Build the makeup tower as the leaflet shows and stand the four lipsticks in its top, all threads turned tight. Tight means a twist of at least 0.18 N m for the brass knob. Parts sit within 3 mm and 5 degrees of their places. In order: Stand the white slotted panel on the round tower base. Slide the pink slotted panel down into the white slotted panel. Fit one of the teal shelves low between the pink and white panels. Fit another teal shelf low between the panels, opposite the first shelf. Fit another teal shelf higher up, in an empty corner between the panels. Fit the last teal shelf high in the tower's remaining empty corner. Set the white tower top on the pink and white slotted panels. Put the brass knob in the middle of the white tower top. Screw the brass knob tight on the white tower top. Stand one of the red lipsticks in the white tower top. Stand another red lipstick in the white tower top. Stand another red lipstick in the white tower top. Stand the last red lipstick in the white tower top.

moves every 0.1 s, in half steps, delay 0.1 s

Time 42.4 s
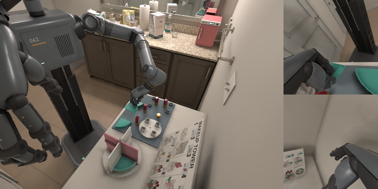C543 R465548287515597518524514404096t517487622i529606623m506607625r482607621e375537326 L497663406496600499594504534000t517460622i524446624m506447624r486458556e494591489

L452496422497410503500e491494524
L451500423497412503500
L454502429496420502500
L457502434494426500500
L460504437494432500500e470570497
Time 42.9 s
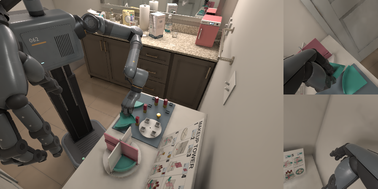C543 R465548287515597518524514404096t517487622i529606623m506607625r482607621e375537326 L485663386498600496542505591000t517460622i524446624m506447624r486458556e492592494

L457508437493432502500
L460510437494430500500
L461518432496426499500
L461528430496422499500
L465536444497436497500
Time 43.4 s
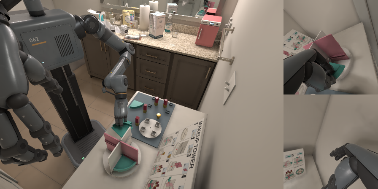C543 R465548287515597518524514404096t517487622i529606623m506607625r482607621e375537326 L475667368501600492479508598000t517460622i524446624m506447624r486458556e478618487

L474540463497458497500
L486528482499480499500
L494512495
L500502500499498499500
Lt505468483m500518489
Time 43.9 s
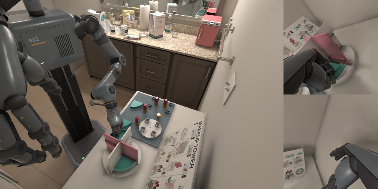C543 R465548287515597518524514404096t517487622i529606623m506607625r482607621e375537326 L470673361504600492454509588000t517460622i524446624m506447624r486458556e463632476

hold
hold
hold
L497502497500504497500
L495504493501508496500
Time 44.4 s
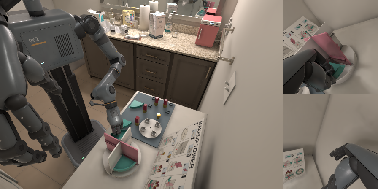C543 R465548287515597518524514404096t517487622i529606623m506607625r482607621e375537326 L470673361505600491454510588000t517460622i524446624m506447624r486458556e463633477

L495506490501510496500
L494506489500510494500
L497504489
L501500487
L504500487500502500500
